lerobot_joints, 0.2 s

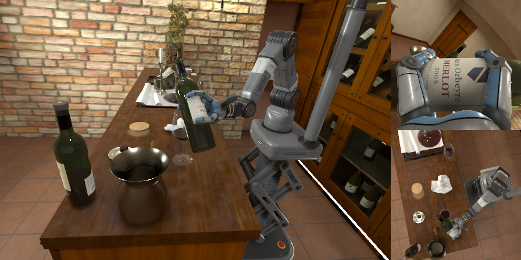R joints -38 28 119 14 -62 82, 489 308 1187, 90 43 8, 43 -90 0, 89, tips 0 -56 122, 53 0 123, 0 46 123, -47 0 122. Torso joints 283. Camera 537 888 1432, -11 -88 -46, -99 9 7
{"j1.pos": -38.3, "j2.pos": 28.0, "j3.pos": 119.0, "j4.pos": 14.3, "j5.pos": -62.3, "j6.pos": 82.5, "grip.pos": 70, "thumb_x.pos": 0.0, "thumb_y.pos": -56.0, "thumb_z.pos": 122.5, "index_x.pos": 52.8, "index_y.pos": 0.0, "index_z.pos": 122.7, "middle_x.pos": 0.0, "middle_y.pos": 46.2, "middle_z.pos": 122.7, "ring_x.pos": -46.9, "ring_y.pos": 0.0, "ring_z.pos": 122.3, "t1.pos": 282.8}

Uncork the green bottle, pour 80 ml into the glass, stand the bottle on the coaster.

{"j1.pos": -34.7, "j2.pos": 26.1, "j3.pos": 113.3, "j4.pos": 17.1, "j5.pos": -55.6, "j6.pos": 80.4, "grip.pos": 58, "thumb_x.pos": -1.0, "thumb_y.pos": -25.9, "thumb_z.pos": 121.4, "index_x.pos": 17.8, "index_y.pos": 11.5, "index_z.pos": 119.0, "middle_x.pos": -11.0, "middle_y.pos": -5.3, "middle_z.pos": 99.3, "ring_x.pos": 5.2, "ring_y.pos": 10.0, "ring_z.pos": 100.3, "t1.pos": 282.9}
